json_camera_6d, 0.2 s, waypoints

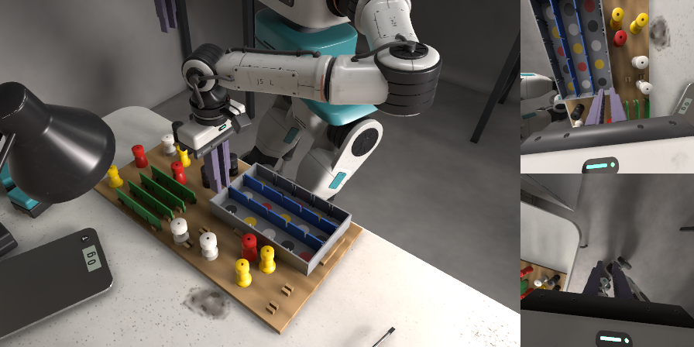R -261 -423 1126, 1 73 68, 46 -61 64, 24. L -83 20 807, 2 73 68, -64 54 -56, 13. Base. Camera 669, -1 -73 -68
{"right": {"position": [-0.261, -0.423, 1.126], "rotation": [-0.885, -0.311, 0.345, 0.465, -0.610, 0.642], "gripper": 0.024}, "left": {"position": [-0.083, 0.020, 0.807], "rotation": [0.772, 0.425, -0.473, -0.636, 0.535, -0.556], "gripper": 0.013}, "base": [0.000, 0.000, 0.000]}

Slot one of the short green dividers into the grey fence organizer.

{"right": {"position": [-0.261, -0.423, 1.126], "rotation": [-0.885, -0.310, 0.346, 0.465, -0.610, 0.642], "gripper": 0.024}, "left": {"position": [-0.137, 0.008, 0.820], "rotation": [0.771, 0.430, -0.470, -0.636, 0.532, -0.559], "gripper": 0.013}, "base": [0.000, 0.000, 0.000]}
